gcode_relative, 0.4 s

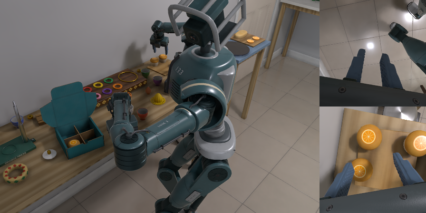R 216 -754 109, -11 -34 -93, -96 29 1, 70. L 325 177 152, 0 2 -100, -90 -44 -1, 28. Base. Camera 167 1033 980, 2 -80 -59, -100 -5 4

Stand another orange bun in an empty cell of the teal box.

T1 G91 G1 X-11.2 Y-32.1 Z-2.1 A-1.2 B0.2 C-0.1 S69.8
